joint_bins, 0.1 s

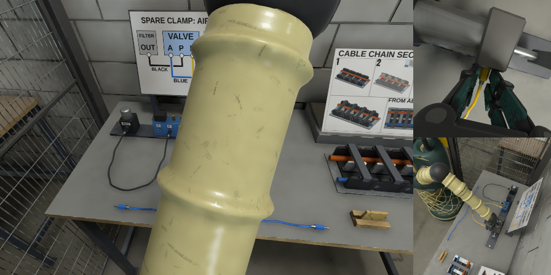R joints 144 17 -10 97 -11 -45 -1, 746 -455 60, 1 0 -100, -16 -99 0, 21. Torso joints 527. Camera 160 -317 651, 71 -2 -70, -5 -100 -3

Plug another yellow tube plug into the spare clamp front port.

129 128 128 129 128 128 128 70 128
